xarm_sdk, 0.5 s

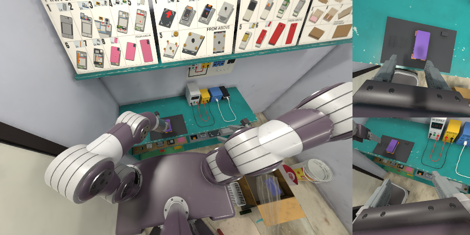R 237 -321 326, 58 36 -73, 55 -83 3, 94. L 409 40 158, 43 3 -90, 8 -100 0, 66. Base. Camera 7 -11 936, 52 -7 -85, -13 -99 0
right.set_servo_cartesian([237.2, -321.4, 326.3, 177.7, -43.0, 35.0])
right.set_gripper_position(850)
left.set_servo_cartesian([409.4, 40.0, 157.7, 179.7, -25.7, 4.4])
left.set_gripper_position(597)
base.move(0.0, 0.0, 0.0)

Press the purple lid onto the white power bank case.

right.set_servo_cartesian([237.9, -321.5, 326.2, 177.7, -42.9, 34.9])
left.set_servo_cartesian([406.3, 41.6, 158.4, 180.2, -25.2, 4.3])
base.move(-0.1, 0.0, 0.0)
